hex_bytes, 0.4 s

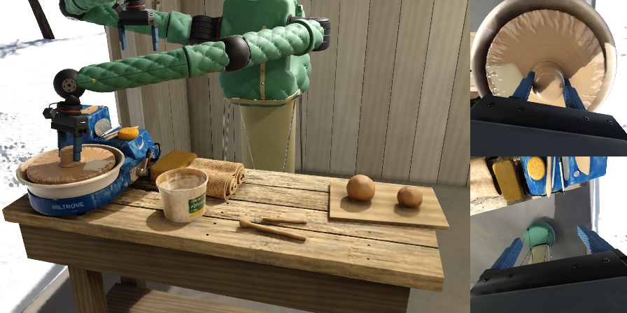R -335 239 1539, 0 100 0, -96 0 29, 110. L -502 493 1192, -12 98 -18, -85 0 53, 54. Camera 633, -1 39 92, 100 3 0

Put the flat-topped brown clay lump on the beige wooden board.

80480280380080080000084B7A05D780B7FA7E78B4
